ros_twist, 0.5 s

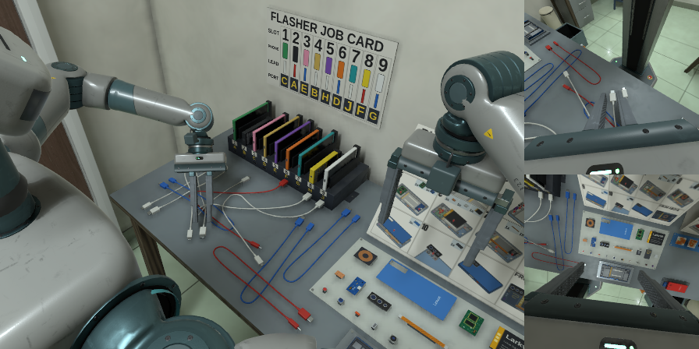R 490 -325 287, 0 0 -100, 0 -100 0, 128. L 439 174 42, -50 -45 -74, -67 74 1, 24. Base. Camera 12 -391 756, 59 50 -64, 64 -77 -1

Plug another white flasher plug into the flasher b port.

right_twist: {linear: {x: 0.000, y: 0.000, z: 0.000}, angular: {x: 0.00, y: 0.00, z: 0.00}}
right_gripper: {position: 0.128}
left_twist: {linear: {x: -0.004, y: 0.000, z: -0.003}, angular: {x: 0.02, y: -0.03, z: -0.02}}
left_gripper: {position: 0.024}
cmd_vel: {linear: {x: 0.000, y: 0.000}, angular: {z: 0.000}}
